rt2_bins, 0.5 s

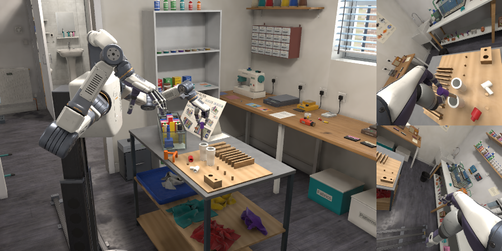R 319 -422 526, 0 0 -100, 100 0 0, 96, tips 15 -12 123, 21 106 124, 4 106 125, -13 107 122, -28 104 102. L 548 258 251, 0 0 -100, -94 34 0, 9, tips 15 -29 124, 15 -61 126, 7 -45 63, -10 -43 56, -22 -42 51. Base. Camera 468 -1582 869, 0 95 -33, 100 0 -1

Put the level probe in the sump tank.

0 128 128 128 128 128 128 0 128 128 128 128 128 128 128 128 128 128 128 128 128 128 128 94 212 136 127 129 103 255 128 128 128 128 128 128 128 128 128 128 128 128 128 128 128 128 128 128
